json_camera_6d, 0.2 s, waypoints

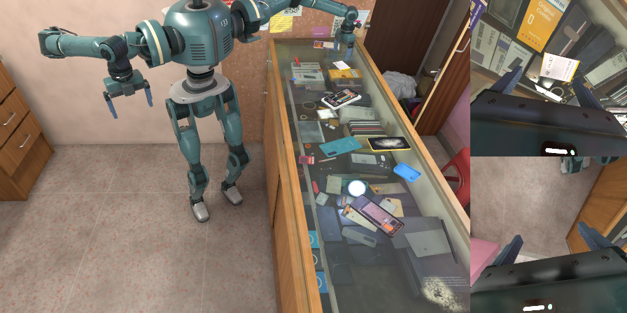R -341 -160 1027, 2 70 72, 86 -38 35, 110. L 570 -556 1664, 1 69 73, 34 68 -65, 100. Base. Camera 882, -2 -70 -72
{"right": {"position": [-0.341, -0.160, 1.027], "rotation": [-0.514, -0.610, 0.603, 0.858, -0.380, 0.347], "gripper": 0.110}, "left": {"position": [0.570, -0.556, 1.664], "rotation": [0.940, -0.256, 0.227, 0.342, 0.680, -0.649], "gripper": 0.100}, "base": [0.000, 0.000, 0.000]}

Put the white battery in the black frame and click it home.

{"right": {"position": [-0.341, -0.160, 1.027], "rotation": [-0.514, -0.610, 0.603, 0.858, -0.380, 0.347], "gripper": 0.110}, "left": {"position": [0.572, -0.549, 1.666], "rotation": [0.943, -0.250, 0.221, 0.333, 0.682, -0.651], "gripper": 0.100}, "base": [0.000, 0.000, 0.000]}
